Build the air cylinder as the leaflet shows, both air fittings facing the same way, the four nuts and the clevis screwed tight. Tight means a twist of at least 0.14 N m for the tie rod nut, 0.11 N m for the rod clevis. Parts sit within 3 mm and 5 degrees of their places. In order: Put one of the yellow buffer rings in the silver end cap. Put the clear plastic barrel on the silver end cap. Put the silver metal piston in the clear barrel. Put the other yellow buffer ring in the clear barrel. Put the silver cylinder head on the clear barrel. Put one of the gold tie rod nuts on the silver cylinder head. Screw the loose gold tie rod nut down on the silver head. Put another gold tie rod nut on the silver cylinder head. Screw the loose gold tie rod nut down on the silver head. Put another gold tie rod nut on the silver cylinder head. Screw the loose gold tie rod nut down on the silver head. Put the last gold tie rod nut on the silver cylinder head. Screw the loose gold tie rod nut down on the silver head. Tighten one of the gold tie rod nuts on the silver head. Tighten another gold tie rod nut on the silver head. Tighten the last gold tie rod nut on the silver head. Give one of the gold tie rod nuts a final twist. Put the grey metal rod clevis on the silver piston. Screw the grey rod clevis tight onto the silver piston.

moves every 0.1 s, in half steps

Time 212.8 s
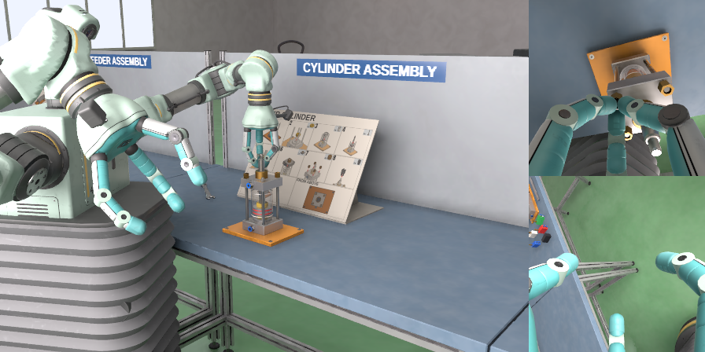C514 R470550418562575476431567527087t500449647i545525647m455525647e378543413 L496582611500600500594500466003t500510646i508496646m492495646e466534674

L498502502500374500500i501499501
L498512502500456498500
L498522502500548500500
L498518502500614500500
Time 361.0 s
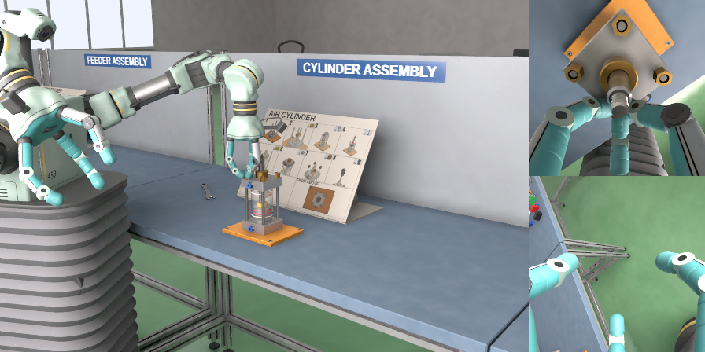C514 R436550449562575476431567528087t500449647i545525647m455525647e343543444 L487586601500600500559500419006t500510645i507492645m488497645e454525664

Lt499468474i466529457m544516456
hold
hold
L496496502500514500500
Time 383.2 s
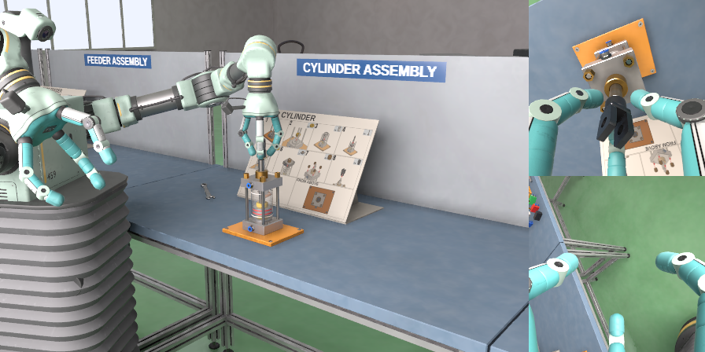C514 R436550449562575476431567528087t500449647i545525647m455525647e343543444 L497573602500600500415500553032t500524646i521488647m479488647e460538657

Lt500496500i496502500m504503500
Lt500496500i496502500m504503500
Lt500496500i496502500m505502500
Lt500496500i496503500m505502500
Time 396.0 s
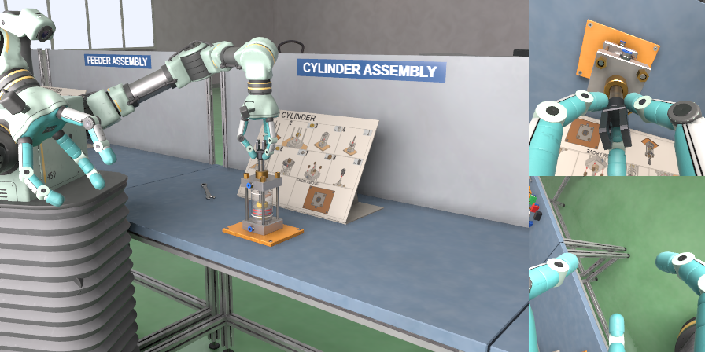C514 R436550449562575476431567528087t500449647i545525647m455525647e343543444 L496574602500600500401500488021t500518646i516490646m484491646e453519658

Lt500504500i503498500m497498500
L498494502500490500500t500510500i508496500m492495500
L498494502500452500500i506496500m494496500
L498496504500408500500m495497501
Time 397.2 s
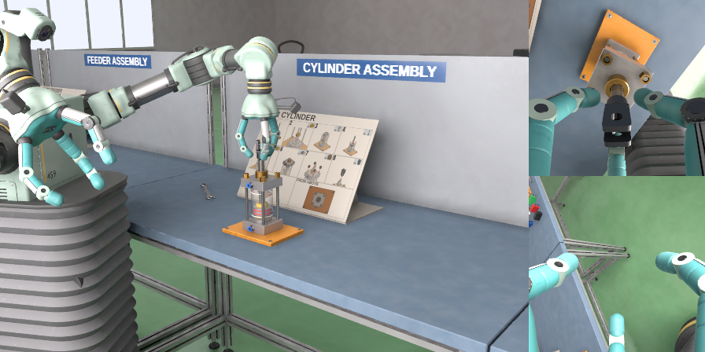C514 R436550449562575476431567528087t500449647i545525647m455525647e343543444 L496573602500600500536500407039t500528646i524486646m476486647e455522659

L498498504500362500500
L498498502500364500500
L498498502500364500500
L498498502500362500500e508522496
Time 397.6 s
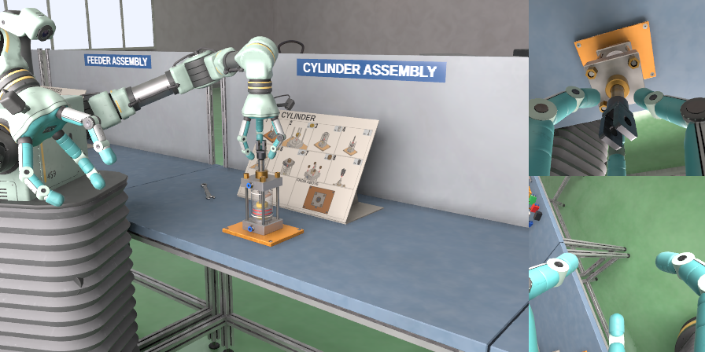C514 R436550449562575476431567528087t500449647i545525647m455525647e343543444 L497573602500600500594500465039t500528646i524486646m476486647e456524659

L498498504500362500500
L498498502500362500500
L498496502500362500500
L498496502500362500500
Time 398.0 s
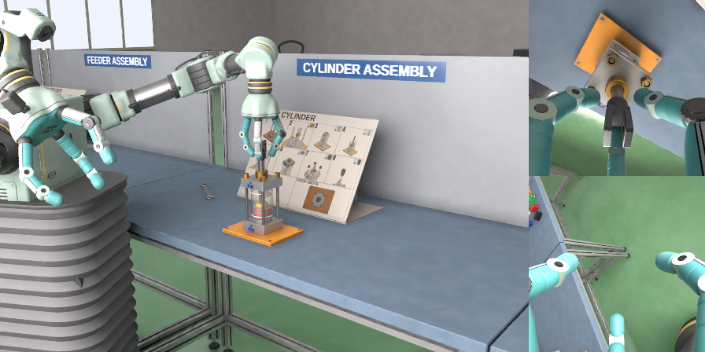C514 R436550449562575476431567528087t500449647i545525647m455525647e343543444 L497573602500600500588500547039t500528646i524486646m476486647e457528659

L498496502500364500500
L498498502500364500500
L498500504500362500500
L498498502500362500500e508528494
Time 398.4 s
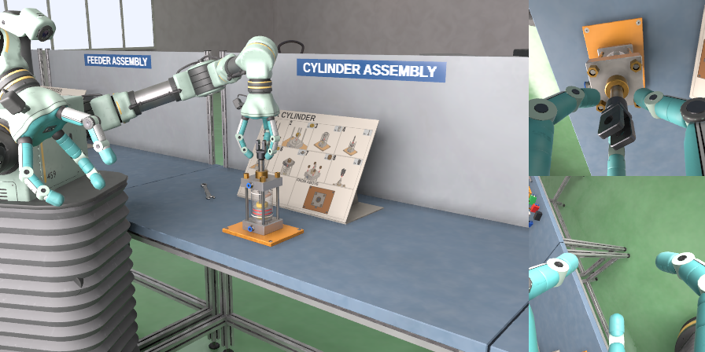C514 R436550449562575476431567528087t500449647i545525647m455525647e343543444 L497573602500600500523500597039t500528646i524486646m476486647e458531659

L498498502500362500500
L498498502500362500500
L498498502500364500500
L498498502500372500500
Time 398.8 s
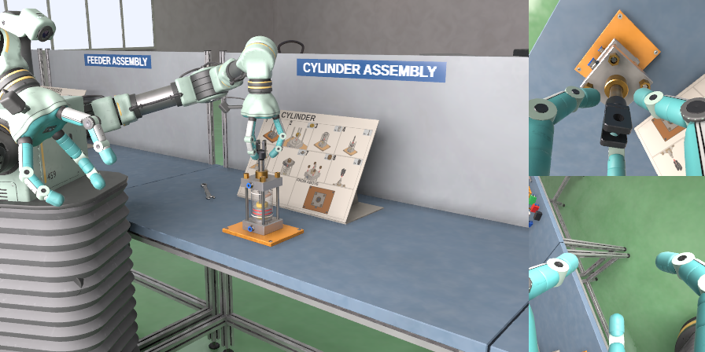C514 R436550449562575476431567528087t500449647i545525647m455525647e343543444 L497573602500600500443500582039t500528646i524486646m476486647e459535658

L496498502500410500500
hold
L498498502500486500500
hold
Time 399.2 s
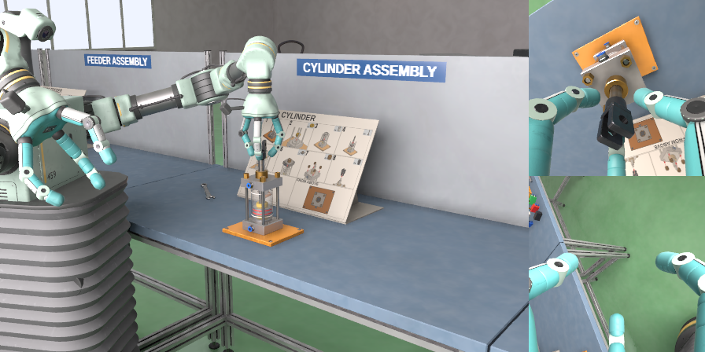C514 R436550449562575476431567528087t500449647i545525647m455525647e343543444 L496573602500600500421500562039t500528646i524486646m476486647e460537658

hold
L498498504t500497500i497502500m503502500
Lt500496500m504503500
Lm504503500
Lt500496501i497502501m504503500
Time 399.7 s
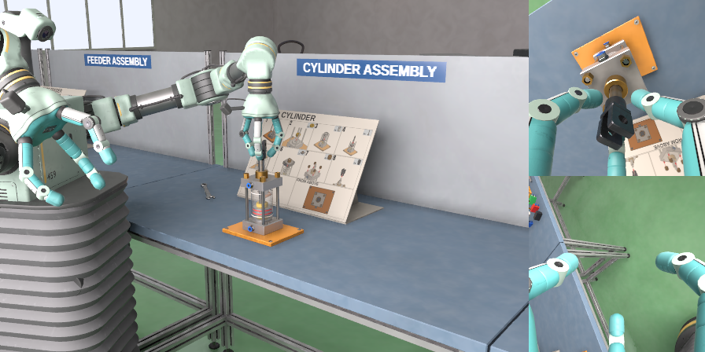C514 R436550449562575476431567527087t500449647i545525647m455525647e343543444 L497573602500600500421500561032t500525646i521488646m479488647e460537658

Lt500496501i497502501m504502500
Lt500496500i496502500m505502500
Lt500494500i495503500m505502500
Lt500494500i495503500m505503500
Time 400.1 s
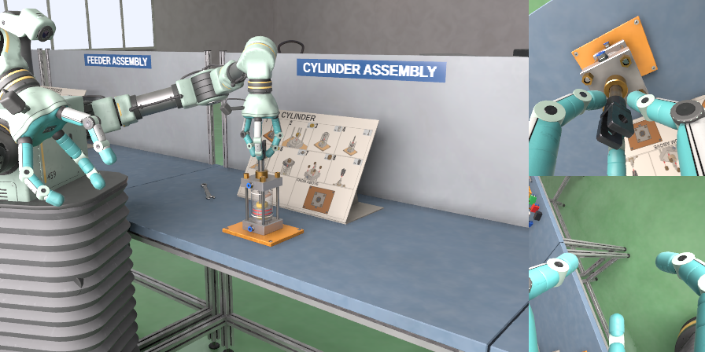C514 R436550449562575476431567528087t500449647i545525647m455525647e343543444 L497573602500600500421500562023t500520647i517490647m484490647e460537658

Lt500495500i495503500m505503500
Lt500497499i496503498m504503498
Lt500491495i487507493m513508493
Lt500485491i480511487m520512486
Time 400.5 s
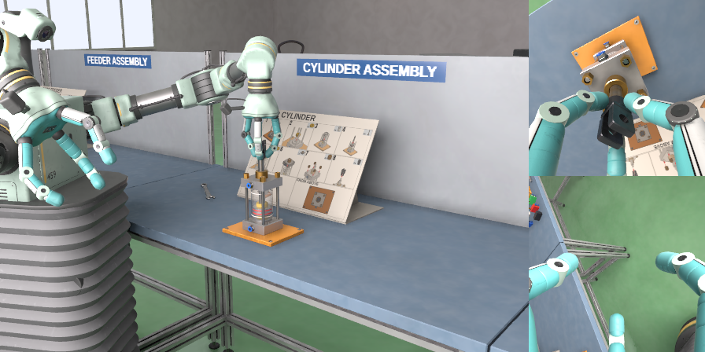C514 R436550449562575476431567528087t500449647i545525647m455525647e343543444 L497573602500600500421500562019t500517647i516491647m485491647e460537658

L498498502498508498500t500483490i478513485m522513485
L498498502498548498500i479513486
L498500502500592500500t500484492i480512487m521512487
L496502502500624500500
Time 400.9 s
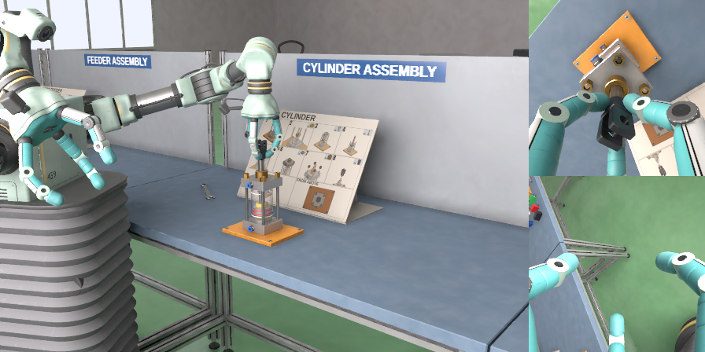C514 R436550449562575476431567527087t500449647i545525647m455525647e343543444 L497574602500600500439500579016t500516646i515491646m486492646e459536658

L498504502500634500500
L498504504500638500500
L498502504500638500500
L498502504500638500500e498488498
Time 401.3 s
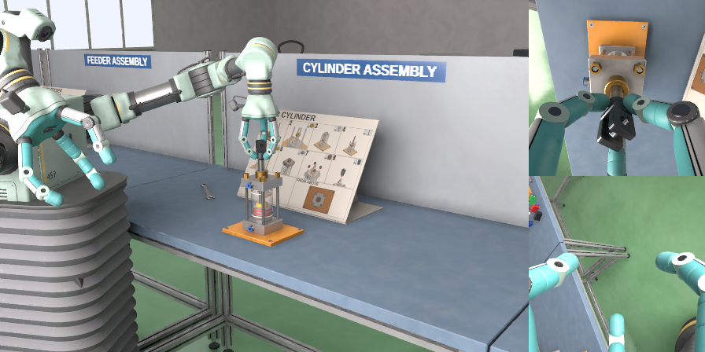C514 R436550449562575476431567528087t500449647i545525647m455525647e343543444 L497574602500600500528500596016t500516646i514491646m486492646e458532659

L498502504500638500500
L496502502500638500500
L496502504500638500500
L496502504500638500500
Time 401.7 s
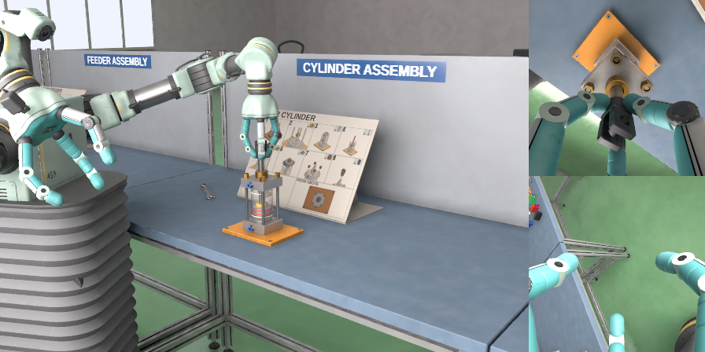C514 R436550449562575476431567528087t500449647i545525647m455525647e343543444 L497574602500600500585500552016t500516646i514492646m486492646e457529659

L498502504500638500500m522511487
L498502504500638500500
L498502504500638500500
L498502504500638500500
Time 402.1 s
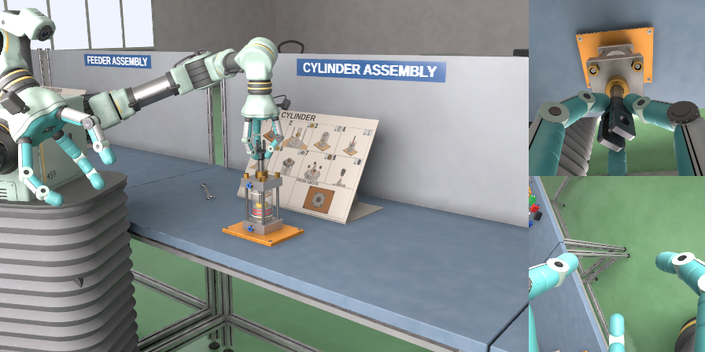C514 R436550449562575476431567528087t500449647i545525647m455525647e343543444 L497574602500600500595500470016t500516646i514492646m486492646e456525659

L498502504500638500500
L498502504500636498500
L498502504500636498500
L498502504500638500500
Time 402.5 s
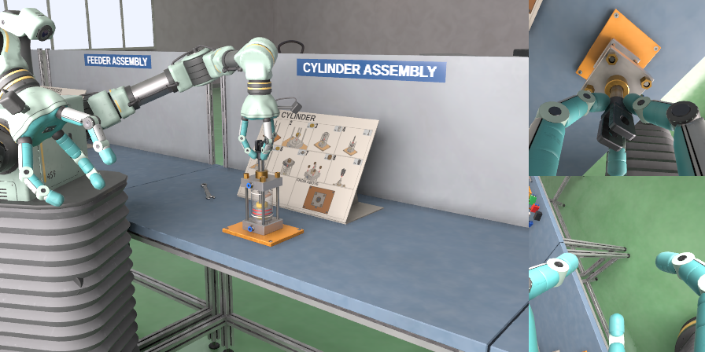C514 R436550449562575476431567528087t500449647i545525647m455525647e343543444 L497574602501600499532499405016t500516646i514492646m486492646e455523659

L498502504502638500500
L498502502502638500500
L498502502500638500500
L498502504500638500500
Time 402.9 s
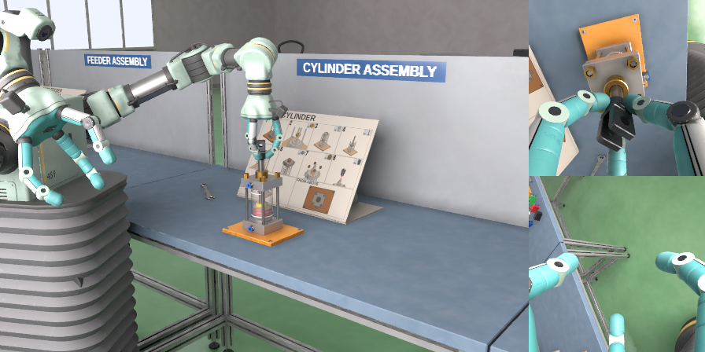C514 R436550449562575476431567528087t500449647i545525647m455525647e343543444 L496574602500600500450500414016t500516646i515492646m486492646e454520658

L498502504500638500500e502504496
L498502504500638500500
L498502502500630500500
L498502502500592500500
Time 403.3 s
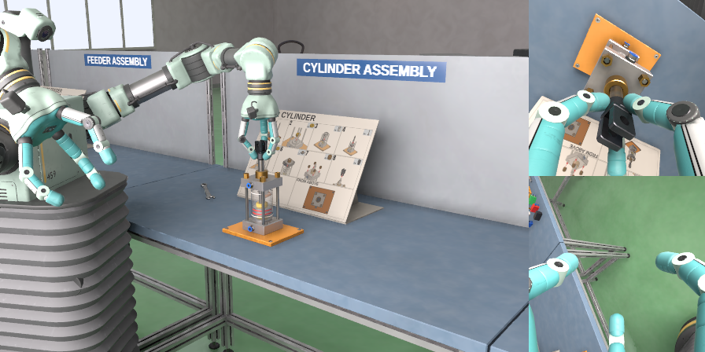C514 R436550449562575476431567528087t500449647i545525647m455525647e343543444 L496574602500600500405500469016t500516646i515492646m486492646e454520658

hold
L498502504500514500500
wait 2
Lt500488494i485509491m517509490
L498500502t500496498i495503497m506503497
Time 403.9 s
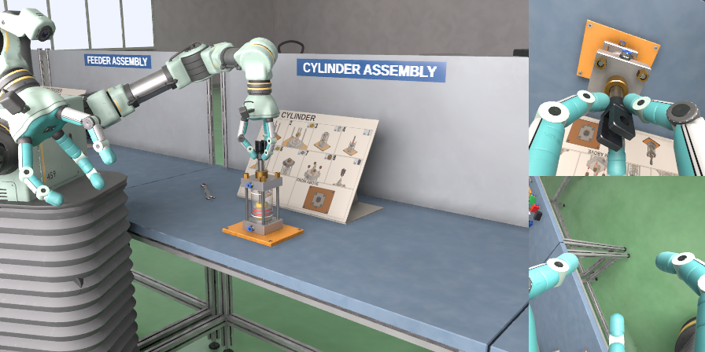C514 R436550449562575476431567528087t500449647i545525647m455525647e343543444 L496574602500600500401500490017t500516646i515492646m486492646e454519658

Lt500501500i501500500m499500500
L498498502t500502500i501499500m498499500
Lt500503500i502499500m497499500
L498496504500492500500t500504500i503498500m497498500
L498496504500454500500t500512500i510494500m489494500
